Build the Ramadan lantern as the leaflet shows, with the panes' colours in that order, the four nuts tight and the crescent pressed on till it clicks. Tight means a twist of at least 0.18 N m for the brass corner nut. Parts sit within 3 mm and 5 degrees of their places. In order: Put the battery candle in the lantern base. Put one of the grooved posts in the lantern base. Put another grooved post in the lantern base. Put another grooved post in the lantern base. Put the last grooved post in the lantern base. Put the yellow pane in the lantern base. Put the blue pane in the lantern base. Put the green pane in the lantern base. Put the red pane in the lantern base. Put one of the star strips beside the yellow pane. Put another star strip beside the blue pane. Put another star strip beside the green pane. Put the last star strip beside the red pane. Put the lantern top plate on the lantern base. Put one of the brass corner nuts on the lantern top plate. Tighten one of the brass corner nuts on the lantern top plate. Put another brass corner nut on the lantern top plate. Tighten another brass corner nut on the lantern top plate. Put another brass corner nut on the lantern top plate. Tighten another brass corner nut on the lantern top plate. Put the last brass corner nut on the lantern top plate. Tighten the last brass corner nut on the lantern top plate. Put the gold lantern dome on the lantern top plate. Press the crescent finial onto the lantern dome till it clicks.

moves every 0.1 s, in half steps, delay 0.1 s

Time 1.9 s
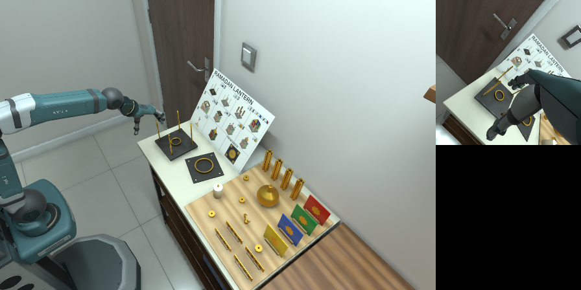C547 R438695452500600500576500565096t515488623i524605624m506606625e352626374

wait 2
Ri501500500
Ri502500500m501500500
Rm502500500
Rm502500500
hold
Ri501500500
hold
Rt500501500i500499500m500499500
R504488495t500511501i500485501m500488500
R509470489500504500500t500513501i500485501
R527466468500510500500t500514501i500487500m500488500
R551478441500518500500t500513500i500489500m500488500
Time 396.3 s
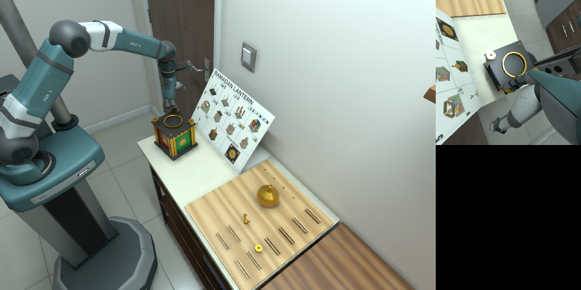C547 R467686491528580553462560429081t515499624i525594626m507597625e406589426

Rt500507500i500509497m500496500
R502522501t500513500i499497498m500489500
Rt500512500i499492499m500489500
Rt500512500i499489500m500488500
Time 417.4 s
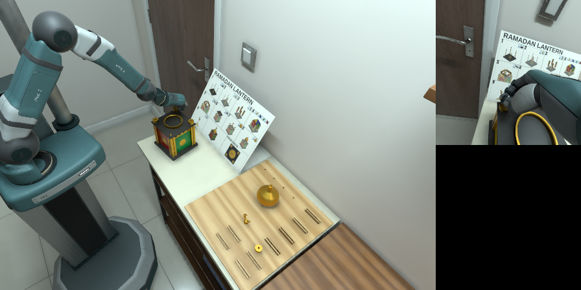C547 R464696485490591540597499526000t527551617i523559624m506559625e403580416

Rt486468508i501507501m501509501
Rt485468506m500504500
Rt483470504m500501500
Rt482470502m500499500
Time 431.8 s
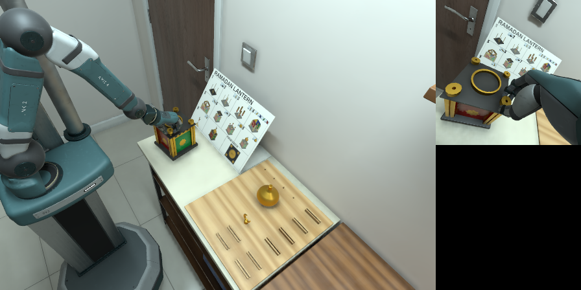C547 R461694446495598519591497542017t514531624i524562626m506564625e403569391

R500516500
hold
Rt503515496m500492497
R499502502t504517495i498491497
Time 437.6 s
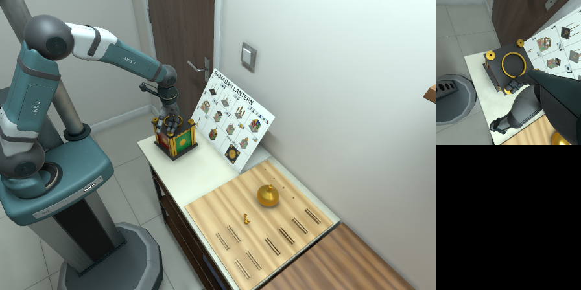C547 R457687439468581450545559567075t515499624i523587626m506591624e410575398

R486510517497618503500i501512499
R489510519497618503500i502513499m500506501
R494512522497616503500
R499512523497614503500i502514498m501506501
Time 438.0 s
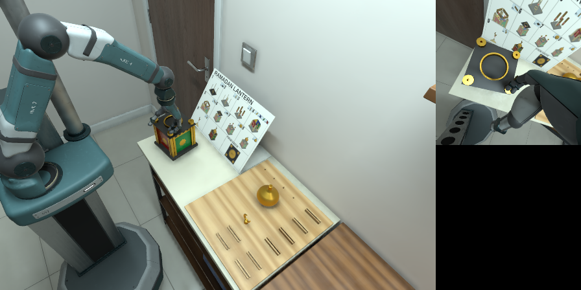C547 R454687444441581491579559514076t515499624i523589626m506592625e409573396

R504512522497614503500i502515497
R507512522499614502500i503516497m501507501
R513514519499614502500i503517497
R515514516499614502500
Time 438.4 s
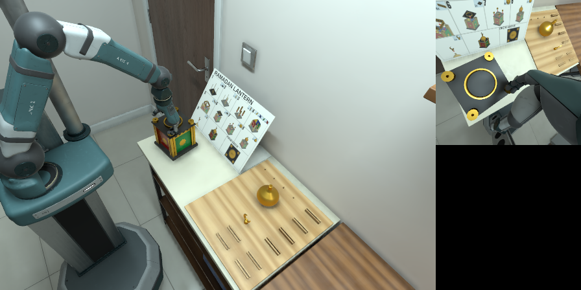C547 R455686450452580536565560453077t515499624i523590626m506592625e407573396

R521514513499614502500i503517497m501507501
R522514508499614502500i503517496
R524516502500614500500i503518496
R523516498500612500500m500507500
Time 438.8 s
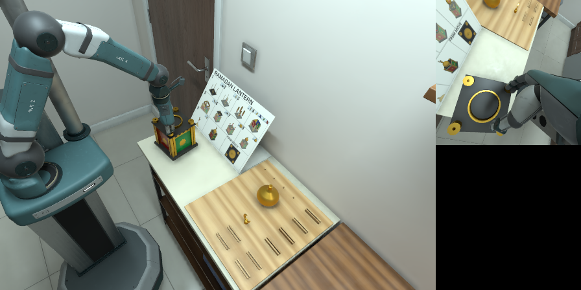C547 R460686453492580560511560421078t515499624i524591626m507593626e406573397

R520516496500594500500i503518496
R515512495500570500500
R507498495501538498500i503519496m500507500
R503486497501512498500
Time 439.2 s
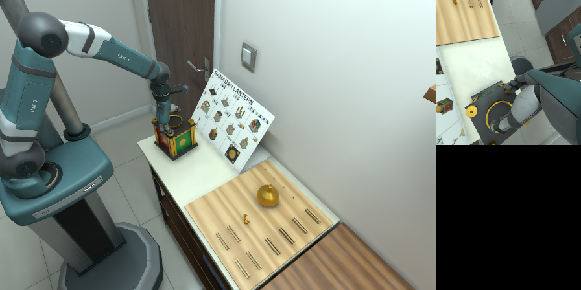C547 R465686453529580552460559430079t515499624i524592626m506594626e407574399

R496486499501480498500
R492492503501452498500i500504498m500496499
R485498505501422498500i498488502m500494499
R480500504500398500500i498485503m500495500
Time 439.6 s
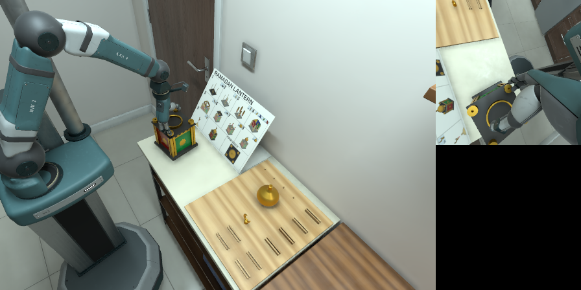C547 R465684453524580555467560427090t515499624i526610622m507599625e406573397

R477500499500388500500
R477500496500386500500i499495501
R478500492501386498500i499498501
R481502489500386500500
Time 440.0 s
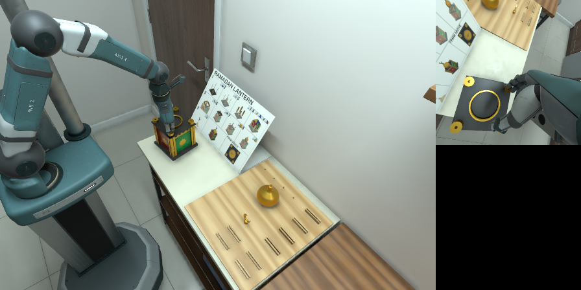C547 R459684453481580557525560424080t515499624i524595625m506594625e405572396

R485502484500386500500
R487502481500384500500
R490500478500384500500
R494500476500386500500
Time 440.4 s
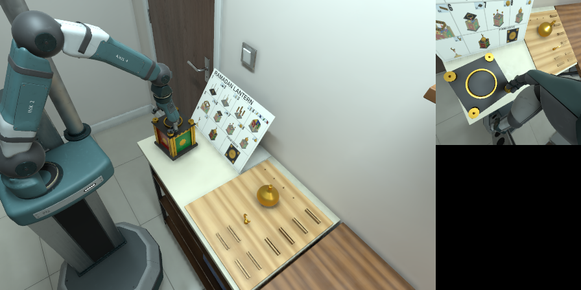C547 R454684449445580525572560466080t515499624i524594626m506594625e406572395

R501500477500386500500
R506500478500384500500
R510500479500382500500
R513502479500382500500
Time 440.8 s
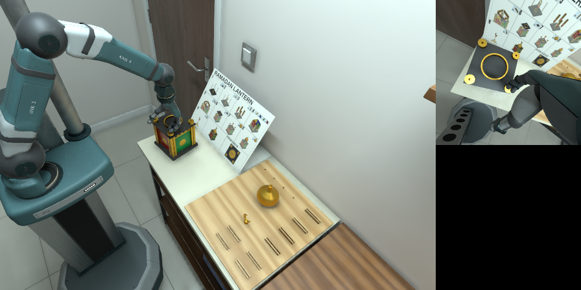C547 R454684442444580478574560530080t515499624i524594626m506594625e408573396

R517502483500382500500
R519500487500382500500
R521500491500380500500
R524500497500378500500
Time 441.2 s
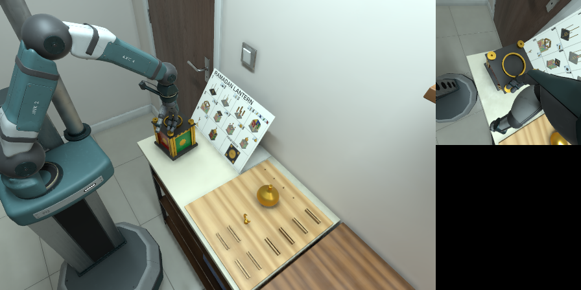C547 R459684438479580444528560575080t515499624i524594626m506594625e409574397

R524502502500378500500
R522502508500380500500
R519500511500380500500
R517500514500380500500
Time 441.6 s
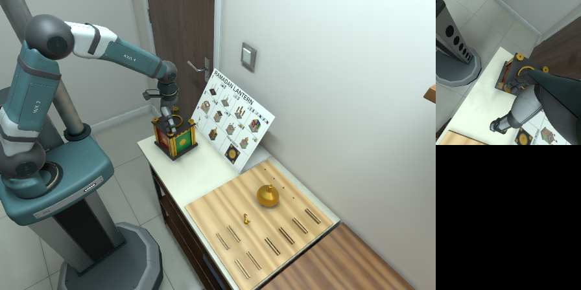C547 R465685438529580447461560570080t515499624i524594626m506594625e410575399

R513500519500378500500
R509500523500378500500
R503500524500380500500
R500500521500384500500
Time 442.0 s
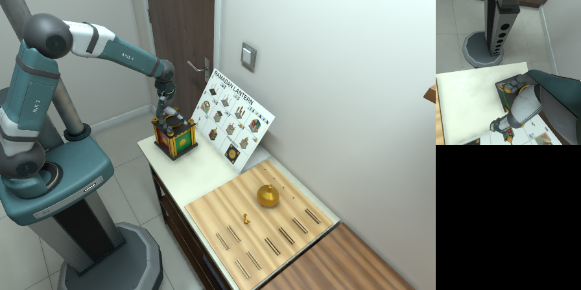C547 R469685443559580487422560517080t515499624i524594626m506594625e408575399

R497500519500404500500
R495502515500428500500
R496514507500462500500
R499522502500486500500
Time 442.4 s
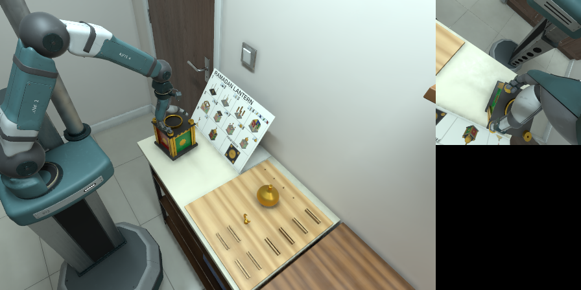C547 R469685449554580527429560464080t515499624i524594626m506594625e407574399

R500518500
hold
Ri501505499
Ri501506499m500503500
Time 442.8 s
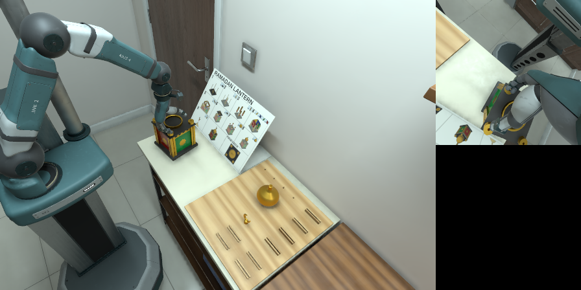C547 R468687449551580530431559459077t515499624i523589626m506592625e408575400

R504512501501504498500i501507499
R507512498501524498500i501508499m500504500
R508512494503550497500i501509499
R507512485503582497500m500504500
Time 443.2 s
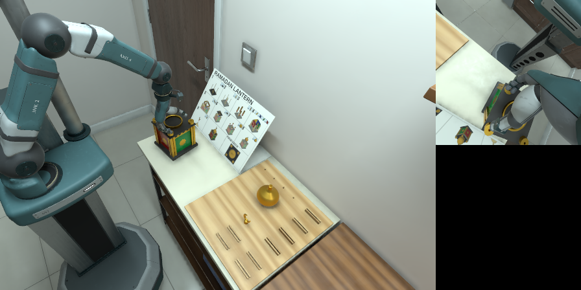C547 R468687449552581527429559462077t515499624i523590626m506592625e408575400

R507512480501606498500i502510499m500504501
R502512476501620498500i502511499m500505501
R498512475501624498500i502512499
R491514477501624498500i502512498
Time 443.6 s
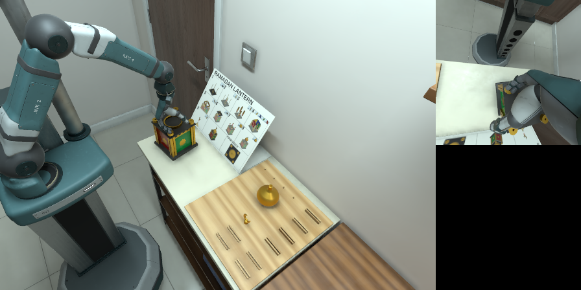C547 R469687444559580488421560514077t515499624i523590626m507593625e409576400

R487514478501624498500i502513498
R484514481500624500500
R482514484500624500500i502514497m499505500
R479516490500622500500i502514497
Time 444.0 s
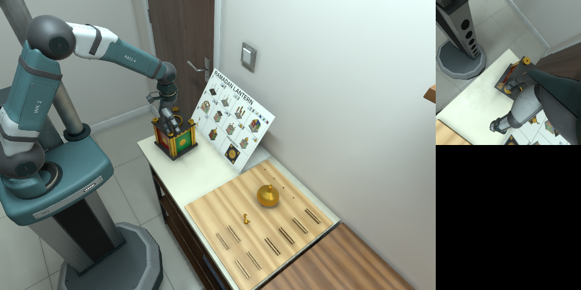C547 R465686439530580448460560569078t515499624i523591626m507594625e410576400

R477516496500622500500i502515497
R477514502499624502500
R478514504499624502500i502516497m500505501
R480514511497622503500i502517497
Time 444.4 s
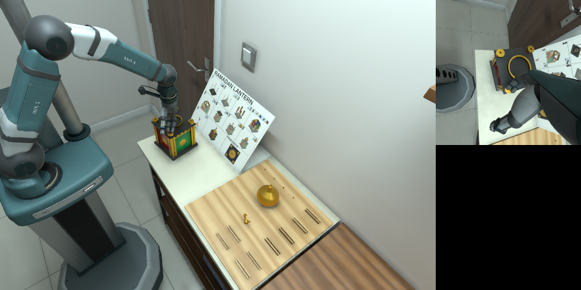C547 R459687438482581444526559576078t515499624i524591626m506594625e410575398

R483514514497620503500
R487514518497620503500i502517496
R490514521497620503500i502518496
R496514523499620504500
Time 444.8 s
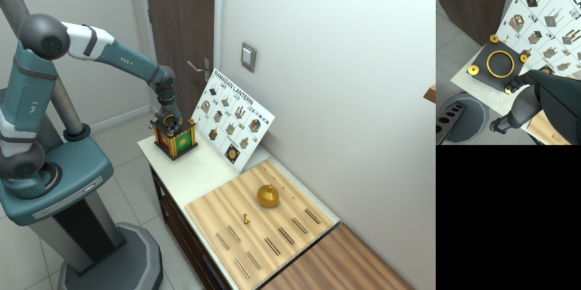C547 R454687442446581477574559533078t515499624i524591626m506594625e409574396

R500514524499618504500i502518496
R504514522499616504500i502519496m500506501
R509516521499618504500
R514516517499618504500i502519495
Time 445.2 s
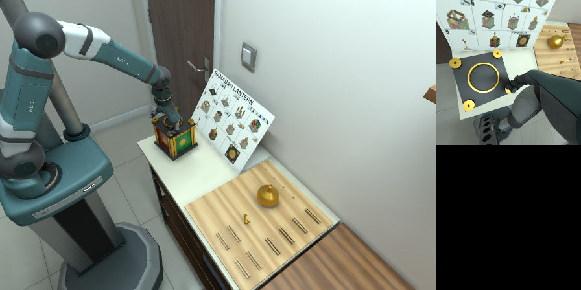C547 R454686449446580525574560469079t515499624i524592626m506594625e407573396

R518516516499618504500m500505500
R521516510497616503500
R520516507499616502500i503519495
R523516501499616502500
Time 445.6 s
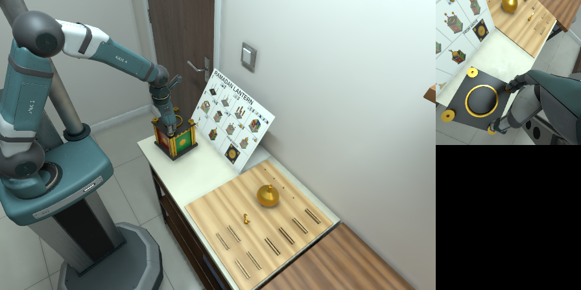C547 R459686453480580557528560425079t515499624i523593625m506594626e406573397

R521516497499614502500
R518518494500596500500m500505500
R514514493500572500500
R507500495500542500500
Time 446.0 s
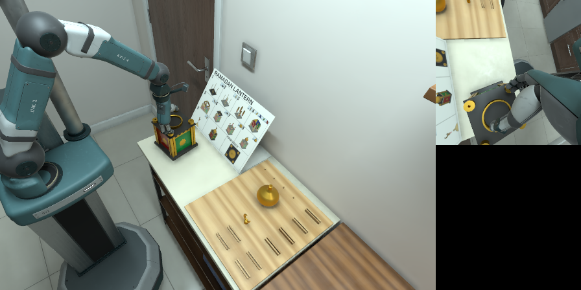C547 R465686453523580555469560426080t515499624i524593625m506594625e407574398

R503486497500514500500i502519496
R497486500501480498500m500502499
R490492502501454498500i500502500m500497500
R485498503501424498500i498486504m500495500
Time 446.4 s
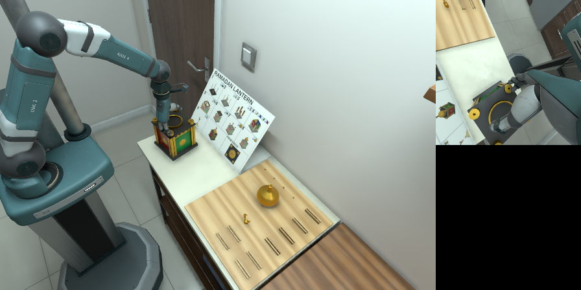C547 R466684452529580552460560430091t515499624i526611621m506599625e406573398

R480500504501400498500i498484504
R479500500500388500500i499488502
R477500496500384500500
R478502492500384500500i500498500
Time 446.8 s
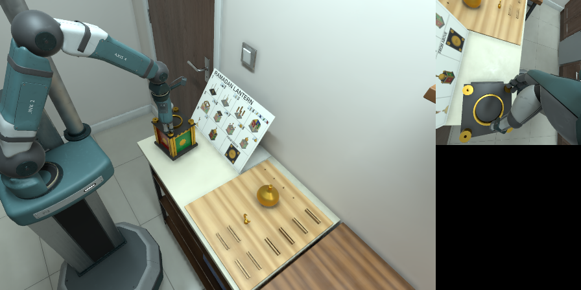C547 R460684453493580560510560421081t515499624i524596625m506594625e405572396

R481502489500386500500
R485502484500386500500
R487500481500386500500
R490500478500384500500
